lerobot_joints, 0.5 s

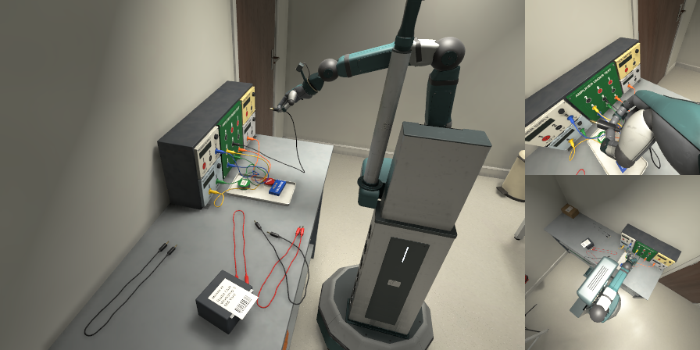R joints -92 -1 110 29 86, 2 546 341, -62 48 -62, 78 49 -40, 2, tips 18 34 106, 19 57 108, 6 45 62. Torso joints 620. Base. Camera -1090 272 857, 78 24 -58, 29 -96 0
{"j1.pos": -92.4, "j2.pos": -0.9, "j3.pos": 109.5, "j4.pos": 28.6, "j5.pos": 85.6, "grip.pos": 2, "thumb_x.pos": 18.0, "thumb_y.pos": 34.2, "thumb_z.pos": 106.2, "index_x.pos": 19.0, "index_y.pos": 56.8, "index_z.pos": 108.2, "middle_x.pos": 6.2, "middle_y.pos": 45.0, "middle_z.pos": 62.4, "t1.pos": 619.9, "forward.pos": 0.0, "left.pos": 0.0, "turn_left.pos": 0.0}

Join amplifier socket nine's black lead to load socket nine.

{"j1.pos": -92.4, "j2.pos": -0.9, "j3.pos": 109.5, "j4.pos": 28.7, "j5.pos": 85.5, "grip.pos": 0, "thumb_x.pos": 18.6, "thumb_y.pos": 38.4, "thumb_z.pos": 104.1, "index_x.pos": 19.6, "index_y.pos": 52.3, "index_z.pos": 105.8, "middle_x.pos": 6.2, "middle_y.pos": 45.0, "middle_z.pos": 62.8, "t1.pos": 619.9, "forward.pos": 140.2, "left.pos": -0.3, "turn_left.pos": -0.3}
